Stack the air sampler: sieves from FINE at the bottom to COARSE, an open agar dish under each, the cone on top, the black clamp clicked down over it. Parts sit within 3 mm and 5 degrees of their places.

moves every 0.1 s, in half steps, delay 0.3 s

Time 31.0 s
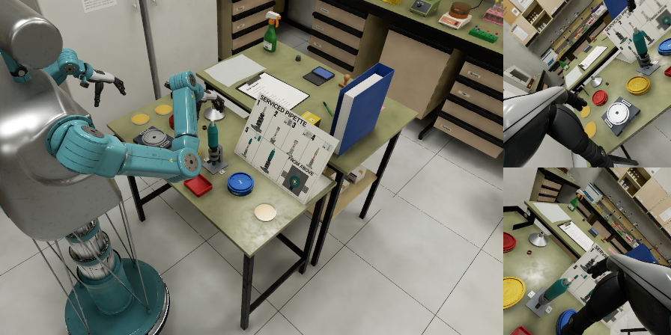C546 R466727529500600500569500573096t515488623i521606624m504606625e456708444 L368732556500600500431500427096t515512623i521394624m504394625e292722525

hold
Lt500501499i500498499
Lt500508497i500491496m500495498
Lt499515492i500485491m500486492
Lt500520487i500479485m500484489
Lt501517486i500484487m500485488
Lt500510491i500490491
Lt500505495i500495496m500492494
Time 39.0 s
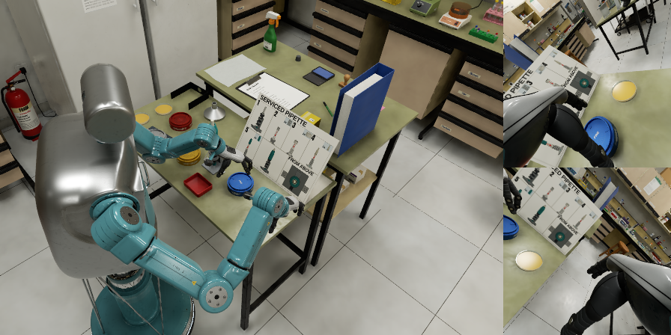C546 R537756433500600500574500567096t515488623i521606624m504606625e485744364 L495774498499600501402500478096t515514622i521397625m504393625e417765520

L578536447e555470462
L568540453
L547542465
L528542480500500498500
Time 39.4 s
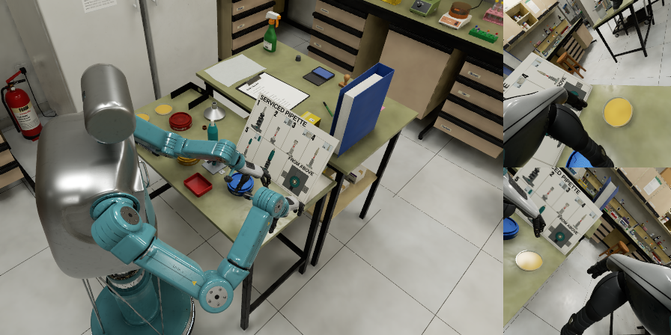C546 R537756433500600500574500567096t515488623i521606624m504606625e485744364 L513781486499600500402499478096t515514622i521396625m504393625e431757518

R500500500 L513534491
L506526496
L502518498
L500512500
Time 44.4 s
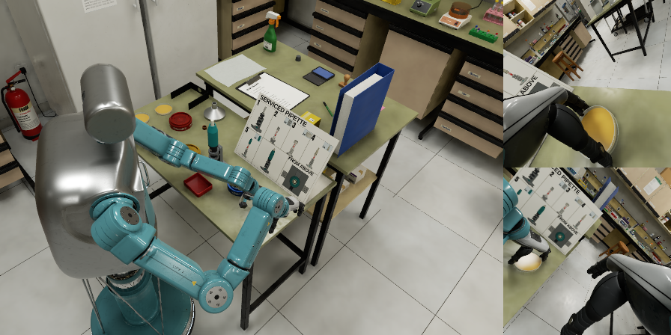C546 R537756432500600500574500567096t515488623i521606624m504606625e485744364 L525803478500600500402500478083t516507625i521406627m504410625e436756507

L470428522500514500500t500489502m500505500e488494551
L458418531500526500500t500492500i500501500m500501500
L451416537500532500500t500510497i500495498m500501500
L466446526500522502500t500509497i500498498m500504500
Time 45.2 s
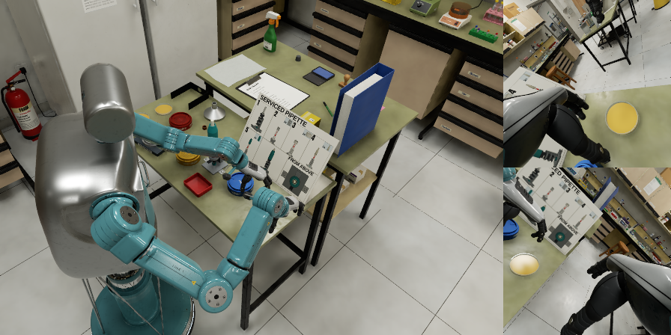C546 R537756433500600500574500567096t515488623i521606624m504606625e485744364 L514780486500600500400500498074t515502625i521404626m504422625e431755523

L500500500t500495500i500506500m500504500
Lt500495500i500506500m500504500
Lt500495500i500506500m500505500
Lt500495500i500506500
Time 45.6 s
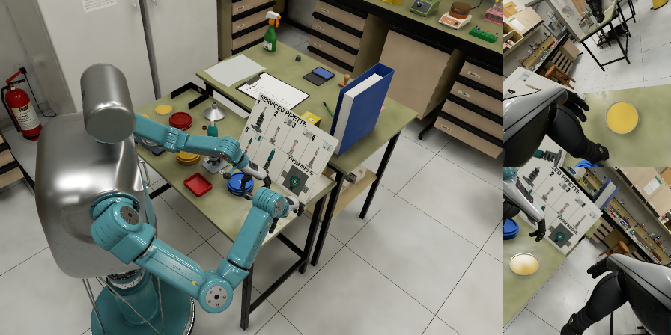C546 R537756433500600500574500567096t515488623i521606624m504606625e485744364 L514780486500600500400500498064t515497624i521410625m504427625e431754523

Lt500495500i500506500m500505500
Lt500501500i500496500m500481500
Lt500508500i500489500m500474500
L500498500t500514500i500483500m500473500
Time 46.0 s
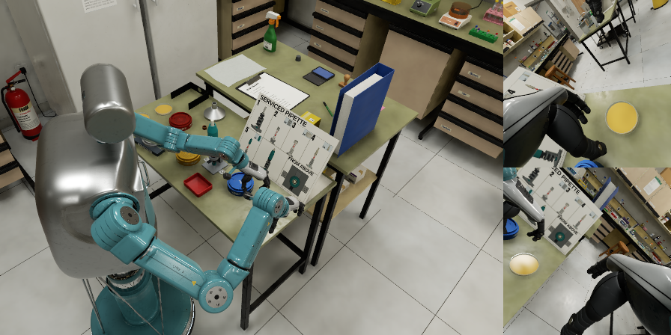C546 R537756432500600500574500567096t515488623i521606624m504606625e485744364 L514780486500600500400500498051t515491624i521418625m504432625e431754523

Lt500517499i500484500m500479499
Lt500515498i500486498m500484499
Li500492498
hold
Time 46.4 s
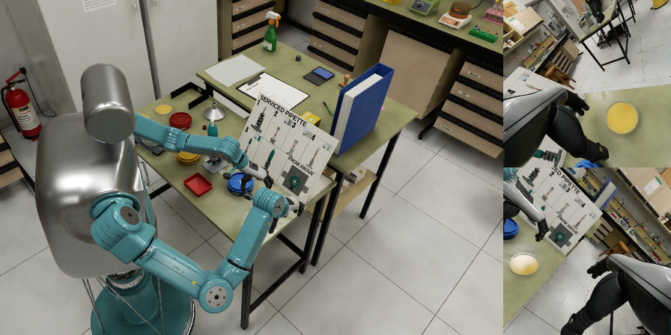C546 R537756432500600500574500567096t515488623i521606624m504606625e485744364 L514780486500600500400500498081t515501625i521404626m504406626e431754523

hold
Lt500501500
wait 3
L505504490
L512510477
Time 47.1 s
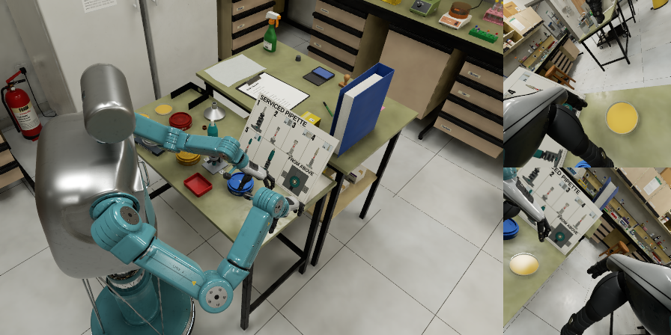C546 R537756432500600500574500567096t515488623i521606624m504606625e485744364 L514780486500600500400500498096t515513623i521396625m504393625e431754523

L523520460
L530530448
L527540456500498498500
L518544471500496498500
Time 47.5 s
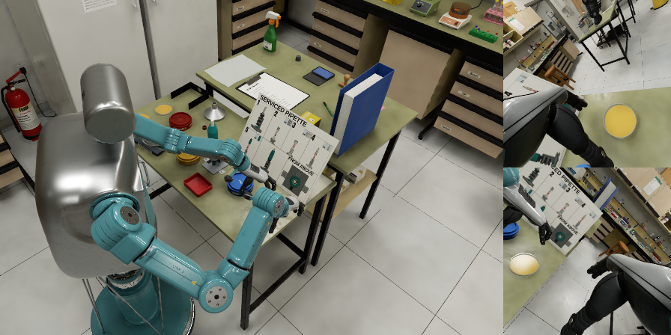C546 R537756433500600500574500567096t515488623i521606624m504606625e485744364 L516782482500600500400500498096t515513623i521396625m504393625e432754521

L507540484
L503532492
L502522498
L500514500
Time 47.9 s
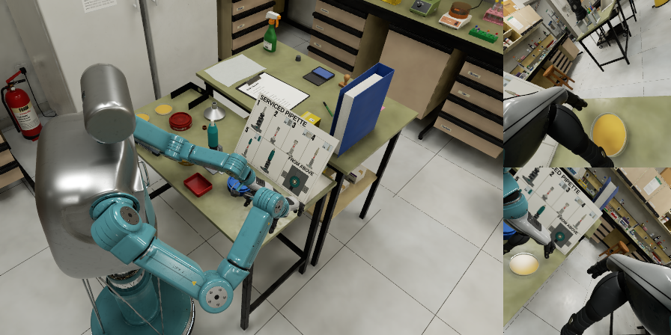C546 R537756432500600500574500567096t515488623i521606624m504606625e485744364 L521790474500600500400500497096t515513623i521396625m504393625e436755512

L500506500
hold
hold
L500506500
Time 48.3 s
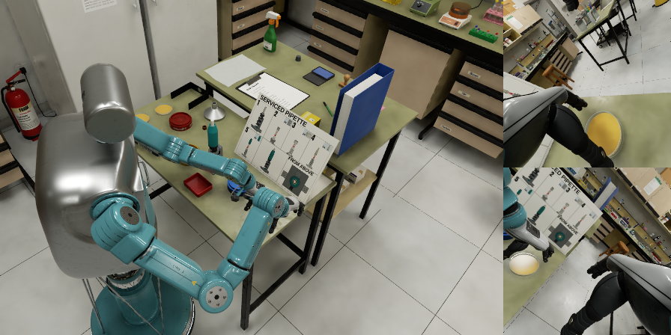C546 R537756432500600500574500567096t515488623i521606624m504606625e485744364 L521794474500600500400500497096t515513623i521396625m504393625e435756511

L498516500
L498530500
L498538500
L498534500
L500522500
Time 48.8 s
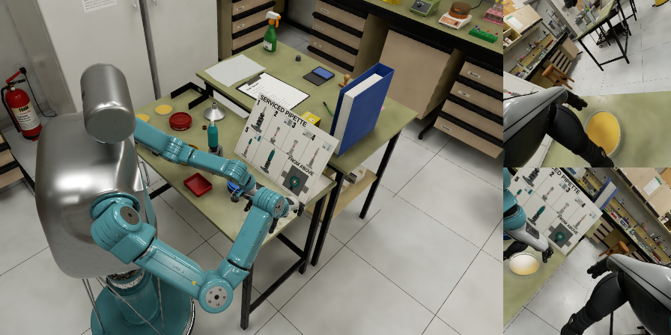C546 R537756432500600500574500567096t515488623i521606624m504606625e485744364 L521796474500600500400500497096t515513623i521396625m504393625e434756510

L500510500
hold
L500500500
Lt500497501i500502501m500502501
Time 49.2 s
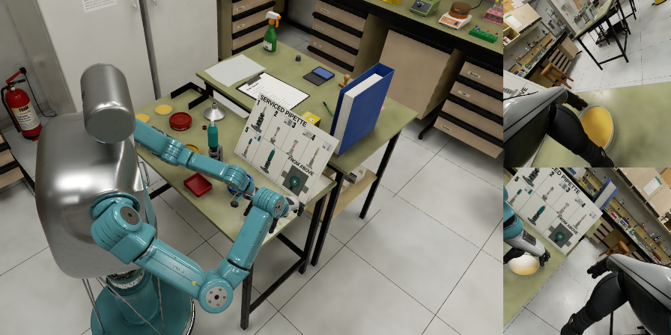C546 R537756432500600500574500567096t515488623i521606624m504606625e485744364 L521803474500600500400500497096t515513623i521396625m504393625e433758509

Lt500495502i500505501m500504501
Li500504500m500505500
Li500504500m500505500
Lt500494500i500503499m500505500
Li500504500m500505500
Lt500495500i500505500m500505500
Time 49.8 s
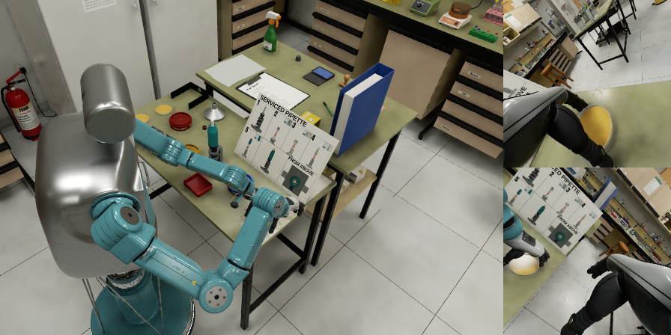C546 R537756432500600500574500567096t515488623i521606624m504606625e485744364 L521803474500600500400500497095t515509624i521401626m504397625e433758509

Lt500501500i500501500m500505500
Lt500501500m500505500
Lm500505500
Lt500497500i500501500m500501500
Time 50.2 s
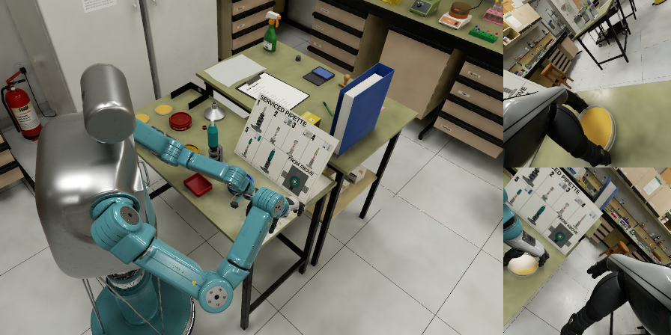C546 R537756432500600500574500567096t515488623i521606624m504606625e485744364 L521803474500600500400500497085t515504624i521405625m504403625e433758509

Lt500492501i500505500m500501500
Lt500486502i500508501m500502500
Lt500484502i500509501m500505500
Lt500486502
Lt500486501i500510501m500507500
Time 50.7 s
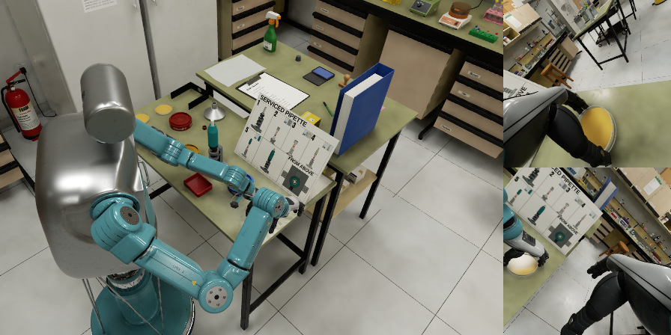C546 R537756432500600500574500567096t515488623i521606624m504606625e485744364 L521803474500600500400500497083t515504624i521406625m504406625e433758509

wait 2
L500490500
L498476500
L496452504500502500500
L489432507500506500500e508486527
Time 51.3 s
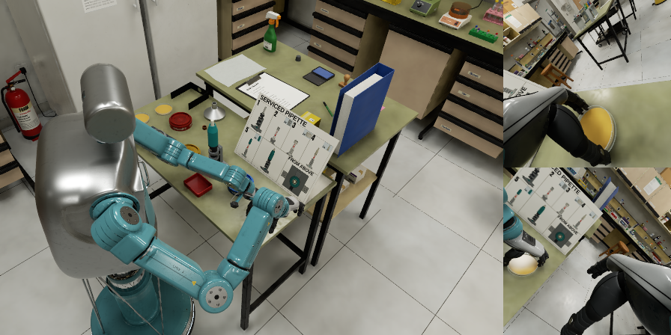C546 R537756432500600500574500567096t515488623i521606624m504606625e485744364 L521803474500600500400500497082t515503624i521407625m504406625e433758509

L477416514500514500500
L465408520500522502500
L452408527500526502500
L441416534500528502500
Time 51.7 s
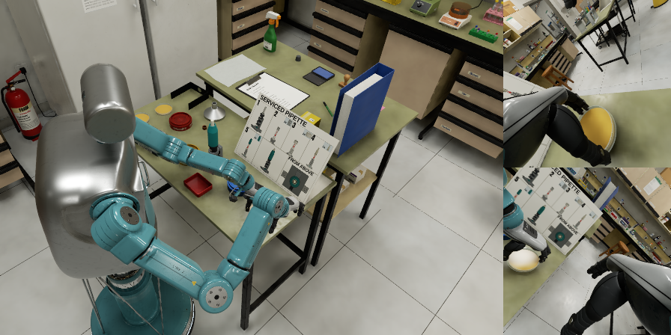C546 R537756432500600500574500567096t515488623i521606624m504606625e485744364 L520794474501600500400501498082t515503624i521407625m504407625e434756513

L431426541500528502500
L425434545500528502500
L420444546500528502500
L418450548500528502500
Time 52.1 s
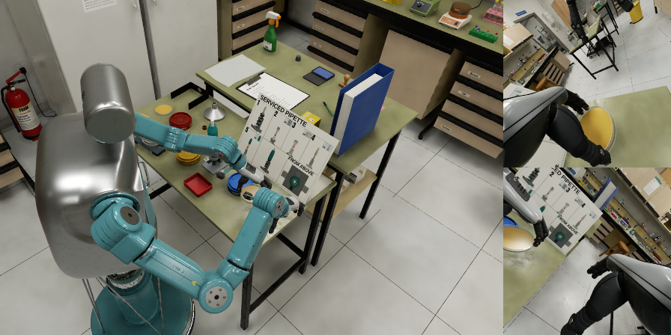C546 R537756432500600500574500567096t515488623i521606624m504606625e485744364 L510774480500600500401501516082t515503624i521407625m504407625e431753524

L414454550500528502500
L414458554500528502500
L414464556500528502500
L413470560500528502500
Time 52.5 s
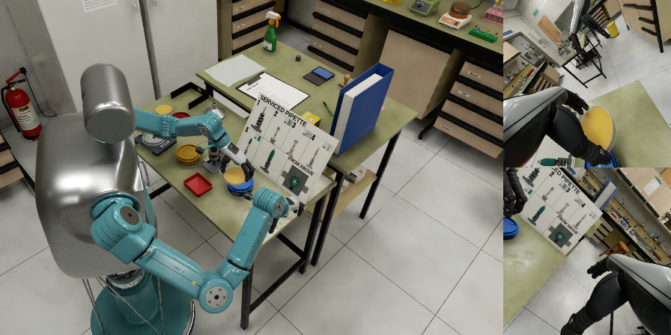C546 R537756432500600500574500567096t515488623i521606624m504606625e485744364 L495763488501600500406501534082t515503624i521407625m504407625e423750538

L413482564500526502500
L413492566500522502500
L415504570500520502500
L419512572500518502500
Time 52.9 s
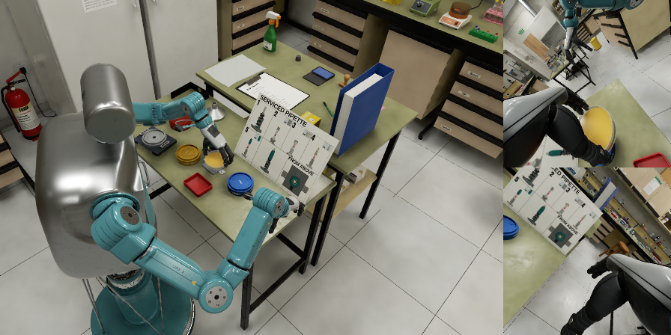C546 R537756432500600500574500567096t515488623i521606624m504606625e485744364 L474753501501600500416501555082t515503624i521407625m504407625e408745552

L423518573500514502500e374454517
L427522571500508502500e388484490
L429526571500504502500e404516467
L428528575500500502500e415534452
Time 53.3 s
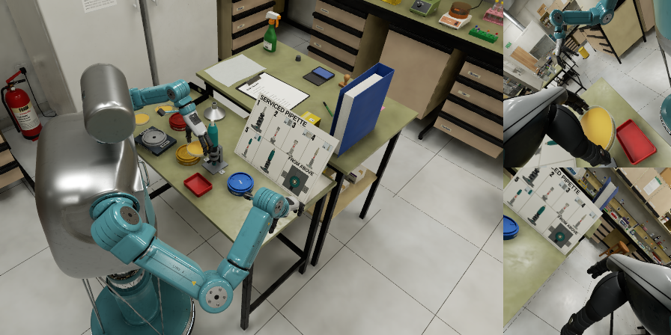C546 R537756433500600500574500567096t515488623i521606624m504606625e485744364 L456754516501600500426501567082t515503624i521407625m504407625e381736562

L428530577500494502500
L426534577502488502500
L426536577502484502500
L428536579502478502500
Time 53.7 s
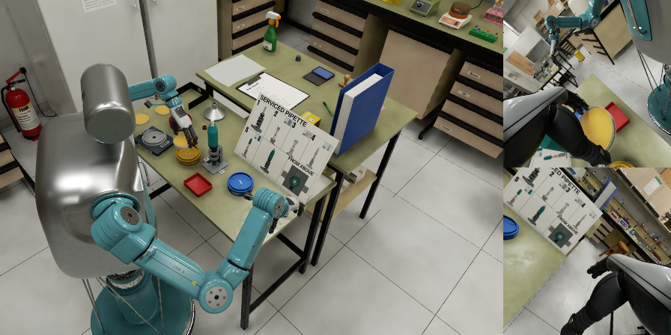C546 R537756432500600500574500567096t515488623i521606624m504606625e485744364 L440759531501600499429501570082t515503624i521407625m504407625e360738556

L428538577502472502500
L428542575500468502500
L430544575500466502500
L435546572500464502500
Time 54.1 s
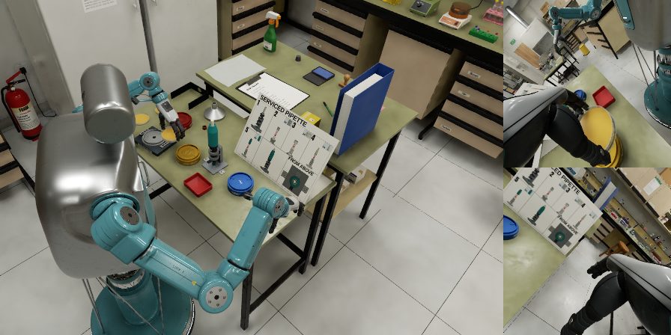C546 R537756432500600500574500567096t515488623i521606624m504606625e485744364 L425766548501600500421501561082t515503624i521407625m504407625e346745542

L439550566500464502500
L446552558502466502500
L457550545502476502500
L470546530502486502500
